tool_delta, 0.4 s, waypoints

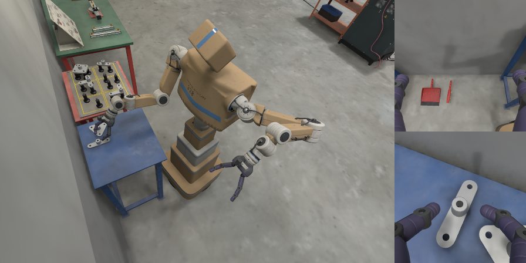R -465 1100 677, -46 68 -57, -78 -1 63, 50, tips 0 -34 146, 0 33 146. L 207 803 297, -63 63 -46, -54 7 84, 126, tips 0 75 146, 0 -74 147. Base. Camera 1171, 10 82 56, 99 -12 0

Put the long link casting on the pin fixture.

R488500531501501501485t500508500i500492500 L500500500 B500500500
